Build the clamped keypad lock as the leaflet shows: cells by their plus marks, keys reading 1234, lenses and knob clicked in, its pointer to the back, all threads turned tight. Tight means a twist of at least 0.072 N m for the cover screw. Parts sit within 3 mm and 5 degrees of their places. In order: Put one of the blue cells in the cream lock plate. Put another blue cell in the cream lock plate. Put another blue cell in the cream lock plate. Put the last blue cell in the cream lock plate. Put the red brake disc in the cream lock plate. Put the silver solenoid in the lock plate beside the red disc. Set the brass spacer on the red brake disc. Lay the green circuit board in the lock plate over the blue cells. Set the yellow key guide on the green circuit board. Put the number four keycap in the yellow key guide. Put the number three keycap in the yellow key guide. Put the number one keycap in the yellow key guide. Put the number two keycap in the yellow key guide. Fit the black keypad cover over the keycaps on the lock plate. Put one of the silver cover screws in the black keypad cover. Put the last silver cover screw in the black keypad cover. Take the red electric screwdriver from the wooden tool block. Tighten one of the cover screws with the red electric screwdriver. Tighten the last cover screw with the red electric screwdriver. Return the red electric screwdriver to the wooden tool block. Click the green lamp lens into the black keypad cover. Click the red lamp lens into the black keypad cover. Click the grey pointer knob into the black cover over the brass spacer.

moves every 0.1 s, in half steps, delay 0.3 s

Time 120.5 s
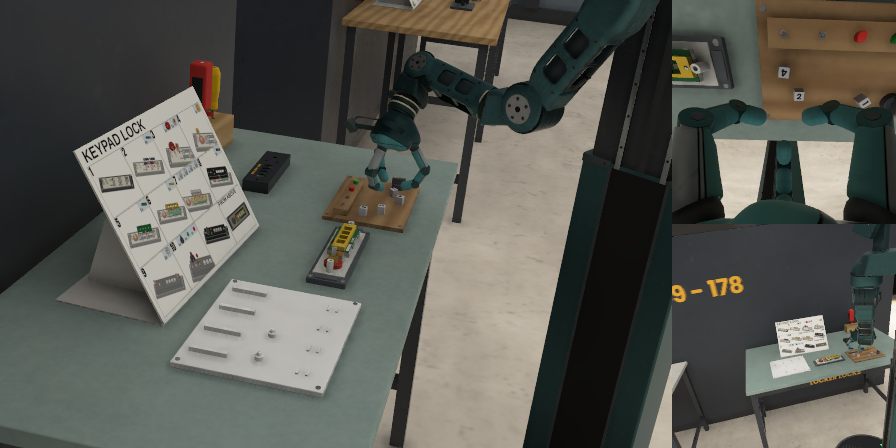C524 R537666676500600500565500576045t500470637i527515636m474515637e594608641

hold
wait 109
R475514502500508500500
R450530502500514500500
R443536505500516500500
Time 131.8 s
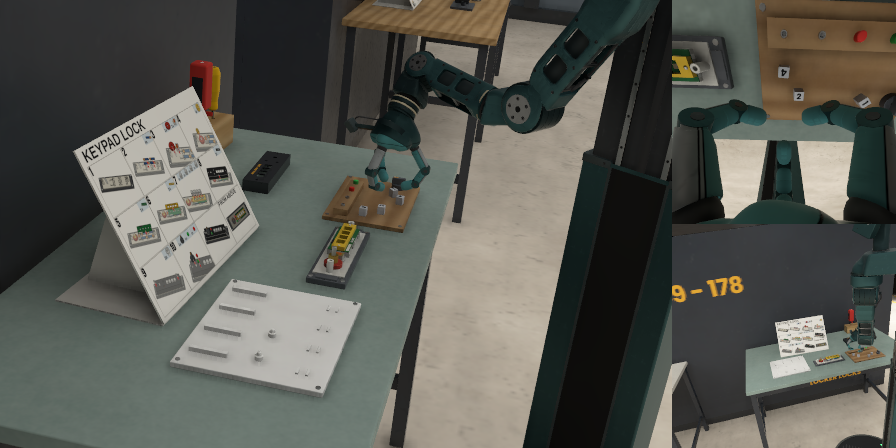C524 R537666676500600500565500576045t500470637i527515636m474515637e594608641

R452534505500514500500
R471522501
hold
R500500500501502502500
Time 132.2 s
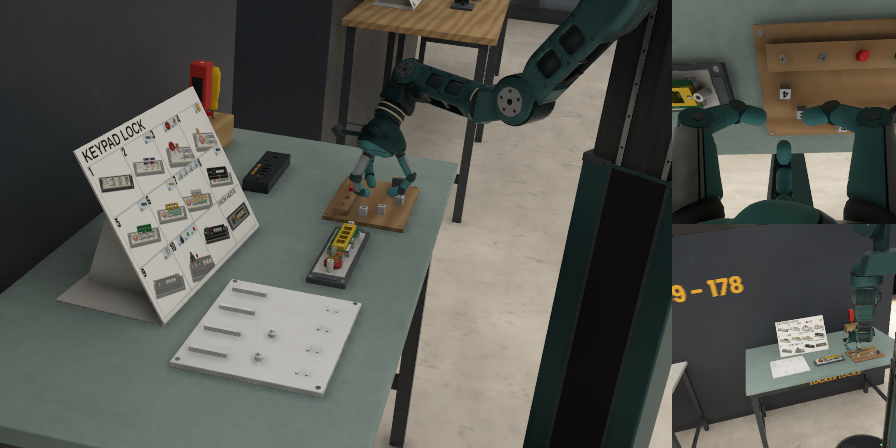C524 R529671677500600500571500570045t500470637i527515636m474515637e588604644

hold
hold
hold
hold
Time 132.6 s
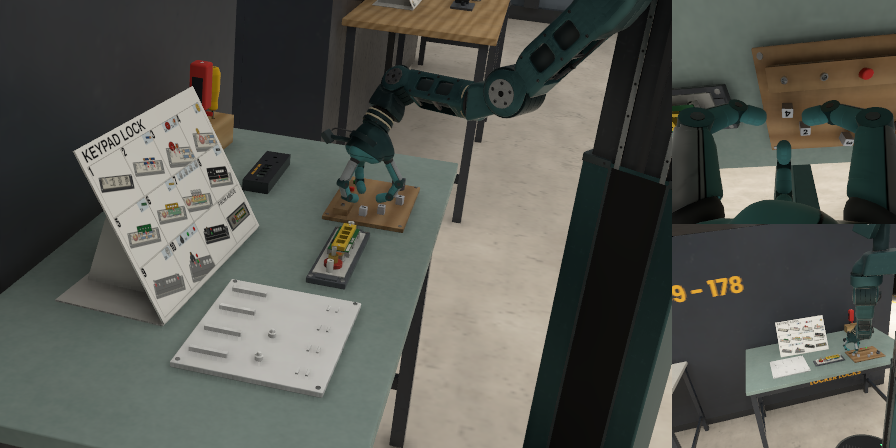C524 R526674677500600500574500567045t500470637i527515636m474515637e586602645

hold
hold
hold
hold
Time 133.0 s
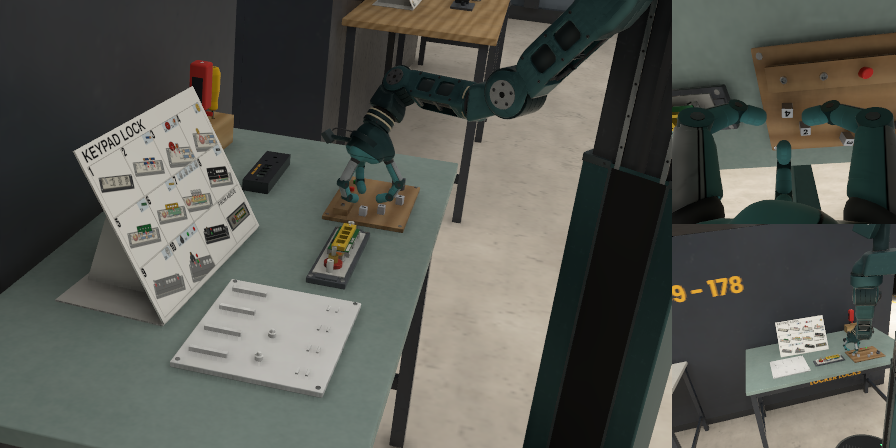C524 R526674677500600500574500567045t500470637i527515636m474515637e586603645

hold
hold
hold
hold
hold
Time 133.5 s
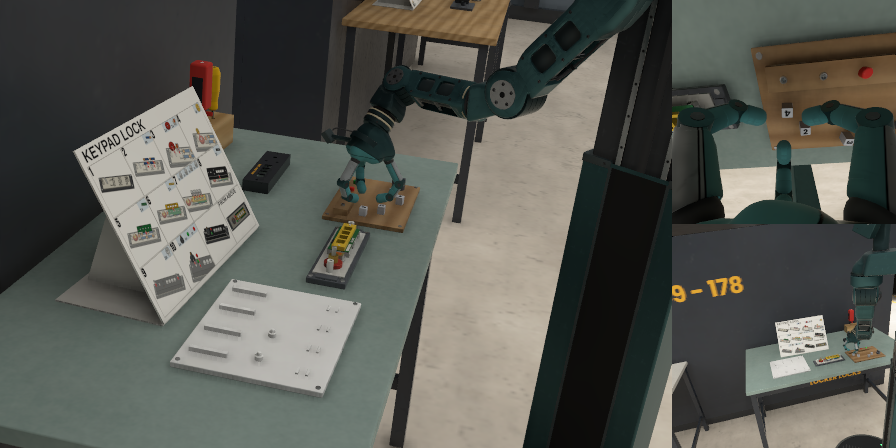C524 R526674677500600500574500567045t500470637i527515636m474515637e586603645

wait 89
R500516502500498500500
R497532505500496500500
R497536505500496500500
R499530506
R500518502500498500500
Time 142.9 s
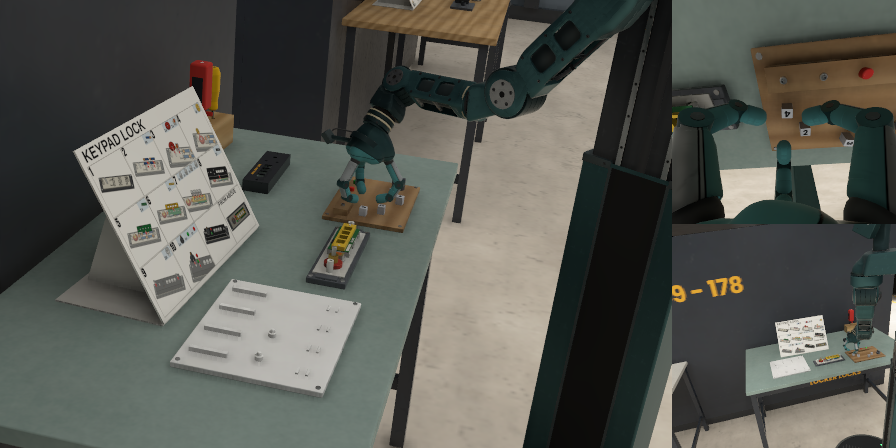C524 R526675677500600500574500568045t500470637i527515636m474515637e585602645

hold
R500500498
Rt500504500i498499500m503498500
Rt500509500i493496500m508496500
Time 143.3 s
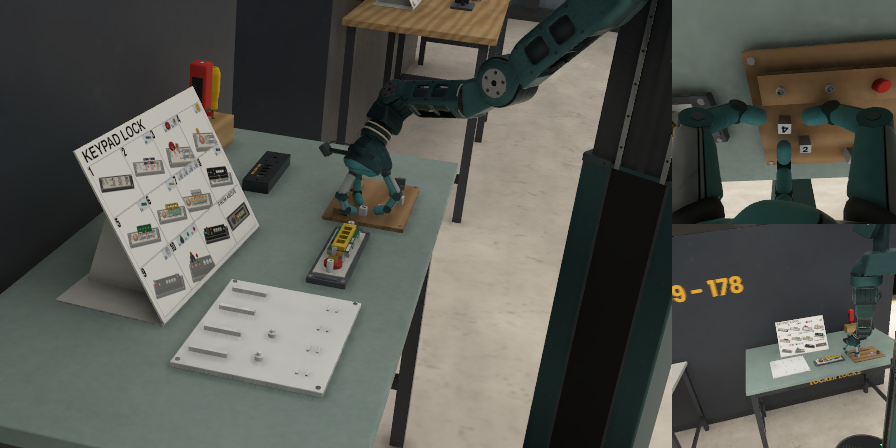C524 R525682678500600500572500569045t500470637i527515636m474515637e582598649

Rt500512500i490494500m511494500
Rt500511500i490494500m511494500
Rt500509500i491495500m505497499
Rt500501500i495497500m505497499
